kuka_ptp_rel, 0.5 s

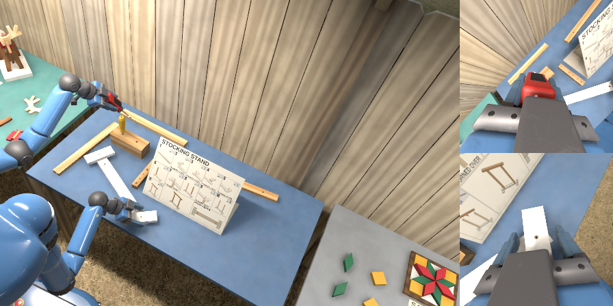R joints -1 -6 115 -40 -88 59, 461 -350 43, 31 -64 -71, -90 -44 0, 77. L joints -22 62 70 13 -90 -45, 749 -115 382, 52 -45 -73, -85 -40 -36, 46. Torso joints 611. Base. Camera -281 -731 1544, 63 6 -77, 26 -95 15

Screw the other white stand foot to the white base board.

R: PTP_REL {A1 0.04, A2 -0.03, A3 -0.27, A4 -0.01, A5 0.20, A6 0.16}
R: GRIP(36.6)
L: GRIP(36.2)
